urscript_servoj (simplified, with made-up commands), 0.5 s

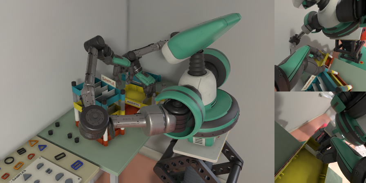R joints 102 44 -93 112 129 -103 -115, 320 -124 169, -6 5 -100, -99 -10 5, 0, tips 15 39 125, 24 54 125, 6 52 125, -10 43 56, -22 41 51. L joints 101 49 -63 108 139 -93 -56, 342 91 349, -3 -9 -100, 61 79 -9, 24, tips 15 -28 124, 24 -66 125, 6 -66 125, -10 -40 66, -21 -40 59. Torso joints 222. Base. Camera -197 1023 978, 38 -75 -53, -88 -47 3
right: servoj([1.7786, 0.7602, -1.6319, 1.9551, 2.2519, -1.8052, -1.9984])
right: rq_move(255)
right: set_thumb([0.015, 0.039, 0.125])
right: set_index([0.024, 0.054, 0.125])
right: set_middle([0.006, 0.052, 0.125])
right: set_ring([-0.010, 0.043, 0.056])
right: set_little([-0.022, 0.041, 0.051])
left: servoj([1.7705, 0.8617, -1.1035, 1.8923, 2.4209, -1.6318, -0.9711])
left: rq_move(192)
left: set_thumb([0.015, -0.028, 0.124])
left: set_index([0.024, -0.066, 0.125])
left: set_middle([0.006, -0.066, 0.125])
left: set_ring([-0.010, -0.040, 0.066])
left: set_little([-0.021, -0.040, 0.059])
set_torso([0.222])
set_base([0.000, 0.000, 0.0000])

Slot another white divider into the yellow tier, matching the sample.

right: servoj([1.7567, 0.7599, -1.6402, 1.9559, 2.2256, -1.7909, -2.0076])
right: set_thumb([0.015, 0.051, 0.121])
right: set_index([0.023, 0.049, 0.123])
right: set_middle([0.006, 0.045, 0.122])
right: set_ring([-0.010, 0.042, 0.056])
left: set_little([-0.022, -0.040, 0.059])
set_base([0.000, 0.000, 0.0001])
